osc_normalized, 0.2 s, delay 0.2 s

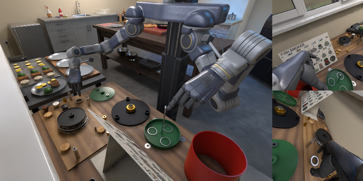R 504 -253 81, -1 0 -100, 56 83 0, 37, tips 15 11 125, 15 82 126, 6 43 74, -10 40 66, -21 39 59. L 372 351 282, -5 -37 -93, -99 13 0, 72, tips 15 12 123, 15 -106 124, 6 -44 75, -10 -40 66, -21 -39 60. Base. Camera 741 526 582, -56 -61 -56, -74 67 0

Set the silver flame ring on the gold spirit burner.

[0.028, -0.005, -0.026, -0.003, -0.003, 0.011, 0.14, 0.000, 0.000, 0.000, 0.000, 0.000, 0.000, 0.000, 0.000, 0.000, 0.000, 0.000, 0.000, 0.000, 0.000, 0.000, 0.000, 0.000, 0.000, 0.000, 0.000, 0.000, -0.50, 0.000, 0.000, 0.000, 0.000, 0.000, 0.000, 0.000, 0.000, 0.000, 0.000, 0.000, 0.000, 0.000, 0.000, 0.000, 0.000, 0.000, 0.000]
